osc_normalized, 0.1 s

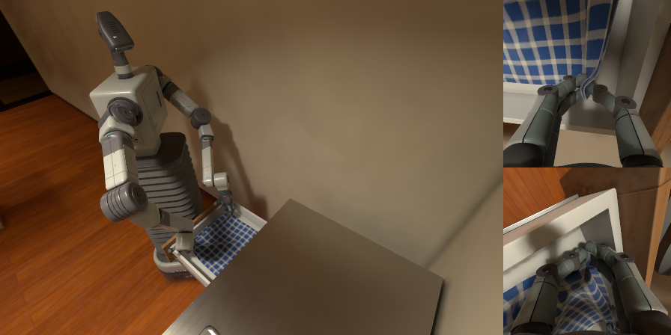R 133 -372 671, -23 49 -84, -36 76 54, 0, tips 0 -9 147, 12 4 148, -12 5 148. L 362 -186 686, 5 -12 -99, -68 72 -12, 0, tips 0 6 147, 12 -7 148, -12 -6 148. Camera 480 -1094 1747, 3 77 -63, 99 -8 -6

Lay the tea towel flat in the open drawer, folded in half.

[0.000, -0.005, -0.027, 0.005, -0.005, 0.020, 1.00, 0.000, 0.000, 0.000, 0.000, 0.000, 0.000, 0.000, 0.000, 0.000, -0.006, 0.003, 0.002, 0.000, 0.000, 0.000, 1.00, 0.000, 0.000, 0.000, 0.000, 0.000, 0.000, 0.000, 0.000, 0.000]
